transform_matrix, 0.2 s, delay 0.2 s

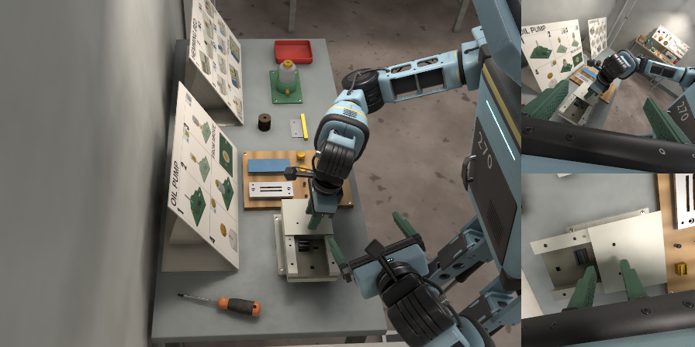R 473 -20 111, 16 0 -99, 1 -100 0, 36. L 435 236 405, 15 -94 -32, -93 -25 27, 110. Base. Camera 667 791 1193, -5 -66 -75, -100 5 3
right matrix: 0.988 0.005 0.155 0.473 0.006 -1.000 -0.003 -0.020 0.155 0.004 -0.988 0.111; gripper: 0.036
left matrix: 0.335 -0.929 0.155 0.435 -0.254 -0.247 -0.935 0.236 0.907 0.274 -0.319 0.405; gripper: 0.110
base: 0.000 0.000 0.000

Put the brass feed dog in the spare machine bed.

right matrix: 0.908 0.004 0.418 0.436 0.004 -1.000 0.001 -0.106 0.418 0.001 -0.908 0.120
left matrix: 0.335 -0.929 0.155 0.434 -0.254 -0.248 -0.935 0.236 0.907 0.274 -0.319 0.405
